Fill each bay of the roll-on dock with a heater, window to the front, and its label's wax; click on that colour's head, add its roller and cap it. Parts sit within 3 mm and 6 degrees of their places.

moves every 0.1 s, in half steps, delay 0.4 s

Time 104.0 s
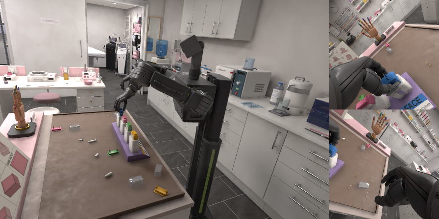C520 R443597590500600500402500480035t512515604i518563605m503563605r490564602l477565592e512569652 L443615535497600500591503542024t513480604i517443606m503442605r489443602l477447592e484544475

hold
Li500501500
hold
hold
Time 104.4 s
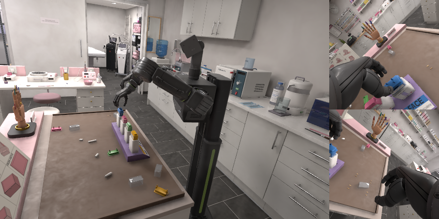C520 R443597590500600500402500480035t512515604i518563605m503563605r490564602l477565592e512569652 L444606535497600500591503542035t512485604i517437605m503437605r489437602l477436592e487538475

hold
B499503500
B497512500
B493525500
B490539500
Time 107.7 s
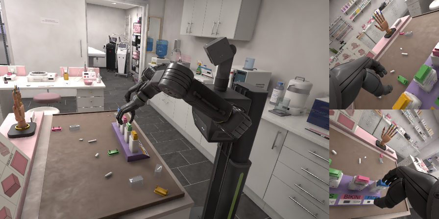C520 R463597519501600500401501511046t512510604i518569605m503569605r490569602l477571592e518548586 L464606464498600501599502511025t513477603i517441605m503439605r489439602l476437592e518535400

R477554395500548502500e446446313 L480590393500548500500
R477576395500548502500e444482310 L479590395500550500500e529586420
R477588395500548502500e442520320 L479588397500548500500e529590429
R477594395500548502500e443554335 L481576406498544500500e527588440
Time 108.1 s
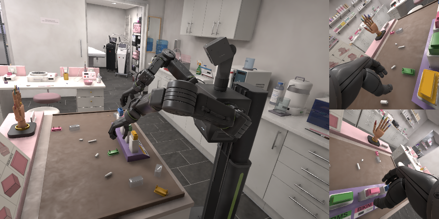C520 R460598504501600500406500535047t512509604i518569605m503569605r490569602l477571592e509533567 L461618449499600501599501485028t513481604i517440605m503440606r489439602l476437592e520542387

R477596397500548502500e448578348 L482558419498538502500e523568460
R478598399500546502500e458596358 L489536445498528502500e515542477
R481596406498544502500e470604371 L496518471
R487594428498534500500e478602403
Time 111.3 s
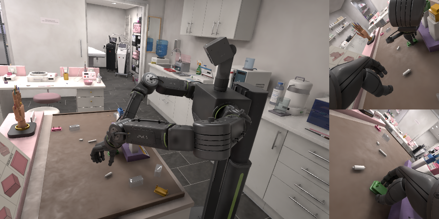C520 R450647466500600500444500583025t512521605i518558605m503558605r490558602l477561592e488562505 L458618406500600500584500445030t513482604i517439605m503439605r489439602l476437592e542558359

Rt501506498i500497499m500501500r500499500l500497500 L502486498
Rt501515495i500493498m500499499r500498499
Rt502523492i500488496m500497498r500496499
R502496502i499489497m500495498
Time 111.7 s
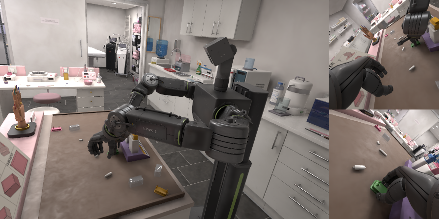C520 R450648466500600500444500583020t513522605i518556606m503556605r490554602l477556592e488562505 L461602396500600500584500445030t513482604i517439605m503439605r489439602l476437592e549556356

R502486502t501520493i499488496
R504470503500498500500e504476499
R507440508500490500500
R510410512500480500500e511422525
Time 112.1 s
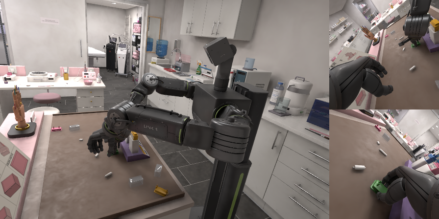C520 R450648466500600500444500583018t513525604i518556605m503556605r489554602l477553592e488562505 L461601396500600500584500445030t513482604i517439605m503439605r489439602l476437592e549555356

R514390519500468500500e517402546
R517382526500460500500e523398558
R520380529500454500500e526404569 Le497494504
R520382529502452500500e529414576
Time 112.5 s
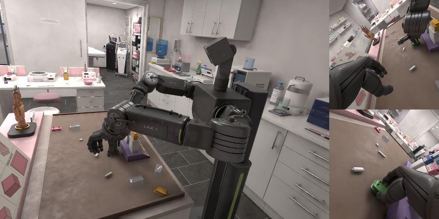C520 R450642466500600500442500581018t513525604i517556605m503556605r489554602l477553592e488555507 L461601396500600500584500445030t513482604i517439605m503439605r489439602l476437592e549555356

R520396529502450498500e531426578
R520414529502450500500e534434571 L502498502
R520446529500450498500e529452565
R520472529500450500500
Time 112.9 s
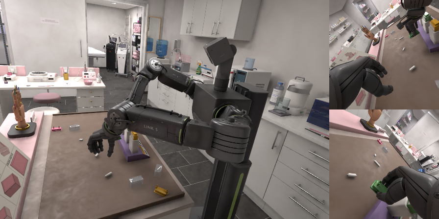C520 R452625469499600499427500568018t513525604i517556605m503556605r489554602l477553592e491541515 L461601396500600500584500445030t513482604i517439605m503439605r489439602l476437592e549555356

R520490529500452500500t500519493r501496499
R520498529500452500500
R520500529500452500500e505510573
R520500529500450498500e501524584
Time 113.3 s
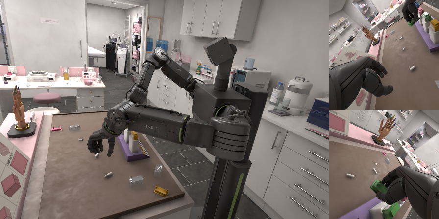C520 R456610474499600500410499544018t513525604i517556605m503556605r489554602l477553592e497529527 L461601396500600500584500445030t513482604i517439605m503439605r489439602l476437592e549554356

R520500529500450500500e496544595
R520500529500450500500e496558597
R520500529500450500500
R520500529500450500500
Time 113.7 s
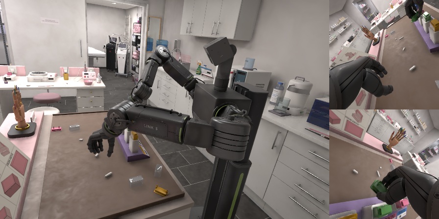C520 R459609479499600500401499514018t513525604i517556605m503556605r490554602l477553592e499529542 L461601396500600500584500445030t513482604i517439605m503439605r489439602l476437592e549554356

R520500529498450500500e518544579
R520502529498452500500e520546578
R519508526498456500500
R516514522500464502500
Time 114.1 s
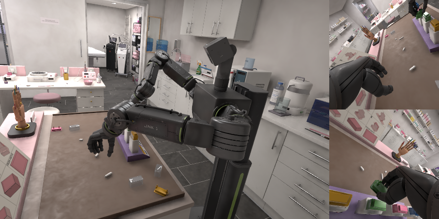C520 R462609482499600500401499488018t513525604i517556605m503556605r490554602l477553592e499535554 L461601396500600500584500445030t513482604i517439605m503439605r489439602l476437592e549555356

R511514515500474500500
hold
hold
Rt499519494i500488497
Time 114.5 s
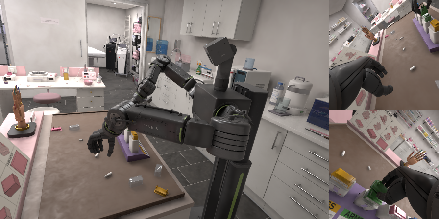C520 R465610487499600499409499458018t513525604i517556605m503556605r490554602l477553592e504543569 L461601396500600500584500445030t513482604i517439605m503439605r489439602l476437592e549555356

hold
hold
hold
hold
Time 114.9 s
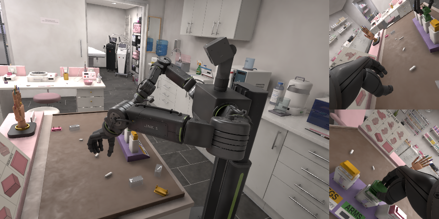C520 R466611489499600500413499451018t513525604i517556605m503556605r490554602l477553592e504544571 L461601396500600500584500445030t513482604i517439605m503439605r489439602l476437592e549555356

hold
hold
R502500498500500502500 L502498498
hold
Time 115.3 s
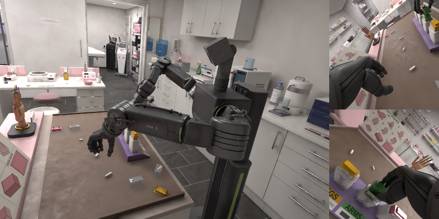C520 R466611489499600500413499451018t512525604i518555605m503556605r490554602l477553592e504544571 L461601396500600500584500445030t513482604i517439605m503439605r489439602l476437592e549554356

hold
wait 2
R502500502
R501502504498500500500
R501506504
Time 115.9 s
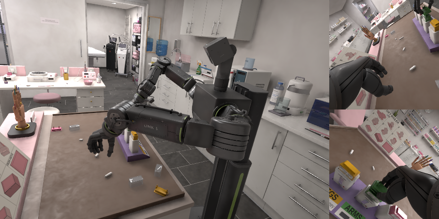C520 R466611488499600499413499451018t512524604i518555605m503556605r490554602l477553592e504545571 L461601396500600500584500445030t513482604i517439605m503439605r489439602l476437592e549555356

R502510502
R502512502t501520492m501495498e493522505
R502514500e491526504
R502514500e491526504
R502514500
R502512500
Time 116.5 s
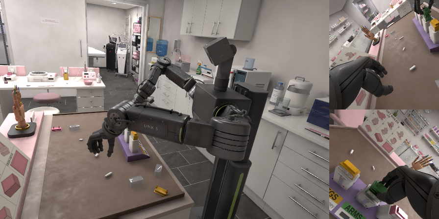C520 R466612489499600499413498451018t512524604i518555605m503556605r490554602l477553592e504545571 L461601396500600500584500445030t513482604i517439605m503439605r489439602l476437592e549555356

R504514501
R504516501
R504520503
R502524502
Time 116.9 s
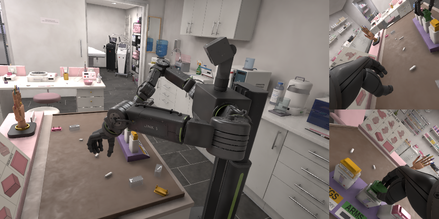C520 R466615489499600499413498451018t512525604i518555605m503556604r490554602l477553592e503549572 L461601396500600500584500445030t513482604i517439605m503439605r489439602l476437592e549554356

R502528502t503520493 L500500502
R502526502500500498500
R504522503
R504516503
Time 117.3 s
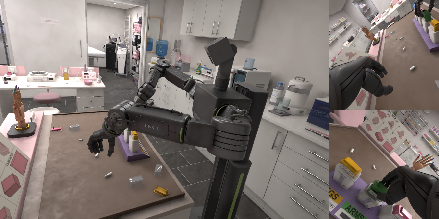C520 R466615489498600498413497451018t512525603i517555605m504556604r490554602l477553592e503550572 L461600396500600500584500445030t513482604i517439605m503439605r489439602l476437592e549554356

R502512502
R502506502
R504502503
hold
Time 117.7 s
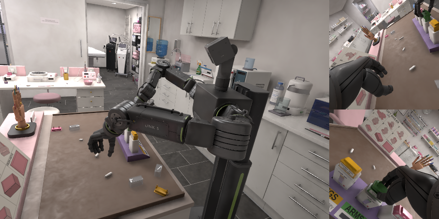C520 R466616489497600498413496451018t512525603i517555605m504556604r490554602l477553592e502551572 L461601396500600500584500445030t513482604i517439605m503439605r489439602l476437592e549555356

hold
hold
R502500500t501516495i500491497m500496499r500497499 L502520509
R502498500t500506498i500496499m500499499r500499500 L499542516
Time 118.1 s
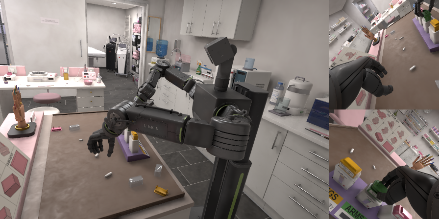C520 R466615489498600498413497451018t513525604i518555605m504556604r490554602l477553592e503550572 L461601396500600500584500445030t513482604i517439605m503439605r489439602l476437592e549555356

Rt500499500i500501500m500501500r500501500 L495570536
Rt500499500l500502500 L491584551
Rt500499500i500502500m500502500r500502500l500503500 L490594565e455516521
R504494503t500498500i500502500m500503500r500503500l500504500 L491598572e450516526
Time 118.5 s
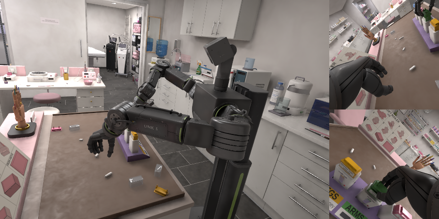C520 R466615489498600498413498451018t513524604i518555605m504556605r489554602l477553592e503550572 L461602396500600500584500445030t513482604i517439605m503439605r489439602l476437592e549555356

R504474503t500495500i500505500m500506500r500506500l500506500 L491600574e442518533
R504450503t500494500i500505500r500508500l500510500 L489600571e439524536
R501420513500502500500m500503501 L489594571e438526540
R502406529500506500500t500497501m500501501 L490584567e442526541
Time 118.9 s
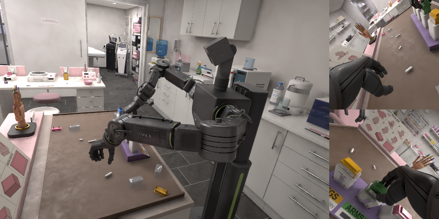C520 R466615489499600498413498451022t513522604i518557605m504557604r489555603l477555592e503550572 L459616404500600500584500445030t513482604i517439605m503439605r489439602l476437592e544558358

R505416564500512500500i500501500 L493560554
R508440600500518498500m500501500e571510572 L496538538
R508468624502522498500
R510488635502524498500 L502506509
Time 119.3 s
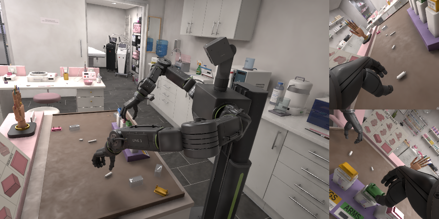C520 R466607490499600498413498452033t513517604i518562605m504562605r489563603l477565592e505547574 L456633416501600500584499445030t513482604i517439605m503439605r489439602l476437592e534561364

R510498637502524498500
R510500637502524498500
R508502635502524498500
R508502626502524498500
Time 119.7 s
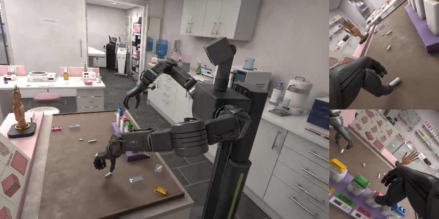C520 R467597509499600498407498462035t513516605i518563605m504563605r489564603l477566592e519550588 L455639423500600500584500445030t513482604i517439605m503439605r489439602l476437592e528564368

R508502598502518498500
R507500565502512498500
R503500533
R501500513502504498500
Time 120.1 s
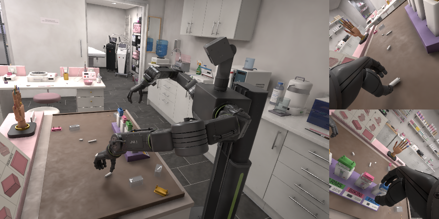C520 R468597531499600499403499475035t513516605i518563605m504563605r489564603l477566592e534565599 L455640423500600500584500445030t513482604i517439605m503439605r489439602l476437592e528564368

hold
hold
hold
hold
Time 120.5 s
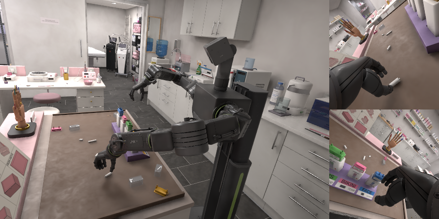C520 R468597539500600499402500480035t513516605i518563605m504563605r489564603l477566592e539571601 L455640423500600500584500445030t513482604i517439605m503439605r489439602l476437592e528564368

hold
R502498498
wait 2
R502498498 L503510496500502500500
L501522496
L501536496500504500500
L500544498t500497500i500503500m500503500r500503500l500503500
L502540498t500495500i500505500m500505500r500505500l500505500
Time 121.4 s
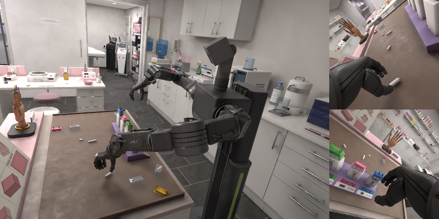C520 R468597539500600500402500481035t513516605i518563605m504563605r489564603l477566592e539570601 L455640423500600500584500445030t513482604i517439605m503439605r489439602l476437592e528564368

L502530498m500505500l500505500
Lt500496500i500505500m500505500r500505500l501505500
L504506501t500496500i500505500m500505500r500505500l501505500
Li500505500m500505500r500505500l500505500
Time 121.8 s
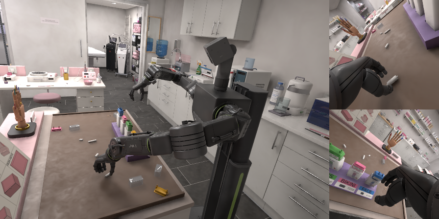C520 R468597539500600500402500481035t513516605i518563605m504563605r489564603l477566592e539570601 L455646422500600500583500444028t513481604i517440605m503441605r489440602l476439592e527568369

Lt499497500i500506500m500505500r500505500l500505500
Lt499496500i500507500m500505500r500505500l500505500
Li500508499m500505500r500505500l500505500
Lt500496500i500509499m500506500r500505500l500505500
